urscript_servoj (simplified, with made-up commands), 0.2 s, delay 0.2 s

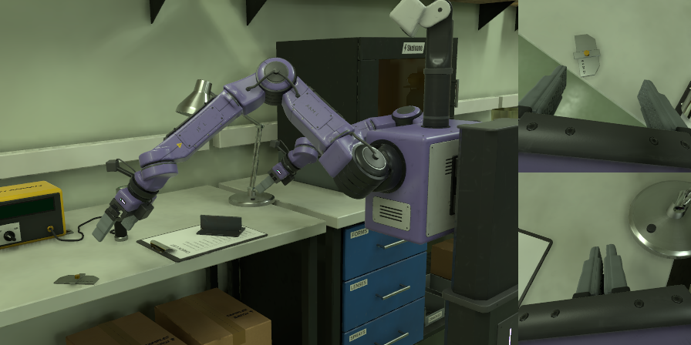R joints 100 15 70 78 53 41 43, 683 47 87, 66 38 -64, 50 -86 0, 8. L joints 137 9 -59 100 102 -44 103, 465 664 128, 55 32 -77, 46 -89 -4, 94. Torso joints 700. Camera -734 1158 518, 77 -60 -21, -62 -79 -2
right: servoj([1.7384, 0.2691, 1.2141, 1.3623, 0.9182, 0.7204, 0.7530])
right: rq_move(234)
left: servoj([2.3934, 0.1653, -1.0226, 1.7409, 1.7721, -0.7601, 1.7925])
left: rq_move(0)
set_torso([0.700])

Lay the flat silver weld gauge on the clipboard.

right: servoj([1.7210, 0.3860, 1.2069, 1.3160, 1.0448, 0.6448, 0.5952])
right: rq_move(255)
left: servoj([2.2214, 0.3261, -0.9084, 1.5713, 2.0886, -0.5627, 1.6163])
